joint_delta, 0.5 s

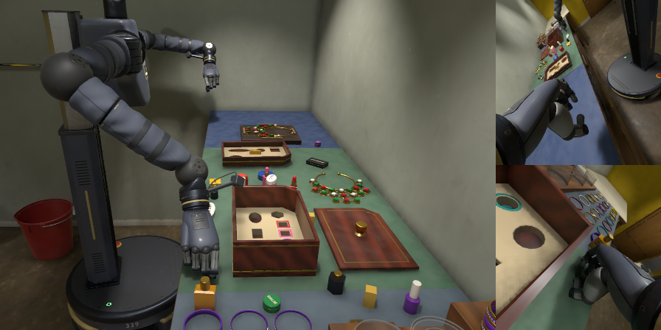R joints 88 108 -129 98 33 -55 114, 231 -709 776, 0 -5 -100, 2 -100 5, 11, tips 18 28 106, 18 64 108, 7 44 75, -10 40 66, -22 39 59. L joints 78 83 -86 95 128 -80 -90, 406 393 938, -1 -5 -100, 10 99 -5, 16, tips 17 -25 106, 17 -69 107, 6 -43 74, -10 -40 66, -22 -39 60. Torso joints 678. Base. Camera 144 -1320 1290, 24 89 -39, 97 -26 2

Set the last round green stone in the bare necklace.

R499492490494497507514491t500506500i501491500m500500500r500500500l500500499 L499499499500499502500501t500500500i500500500m500500500l500500500 T502 B500500500
